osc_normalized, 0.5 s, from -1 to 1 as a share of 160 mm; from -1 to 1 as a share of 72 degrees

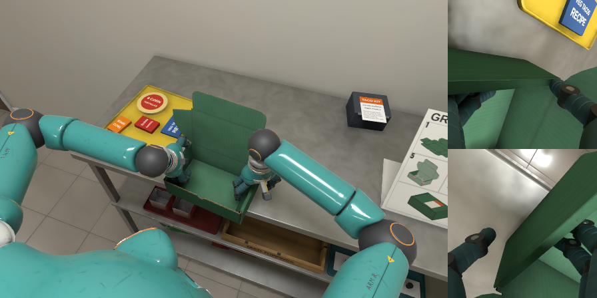R 457 -98 900, 9 2 -100, -57 82 -4, 66, tips 0 -40 145, 12 48 147, -12 39 147. L 472 125 923, 62 3 -78, 77 19 61, 63, tips 0 40 145, 12 -40 147, -12 -39 146. Base. Camera 25 -158 1633, 58 21 -79, 34 -94 0

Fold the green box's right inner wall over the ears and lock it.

[-0.004, -0.027, 0.001, 0.000, 0.000, 0.000, 0.18, 0.000, 0.000, 0.000, 0.000, -0.077, -0.018, 0.000, 0.000, 0.000, 0.000, 0.000, 0.000, 0.000, 0.000, 0.000, 0.05, 0.000, 0.000, 0.000, 0.000, 0.006, -0.002, 0.000, 0.000, 0.000, 0.000, 0.000, 0.000]
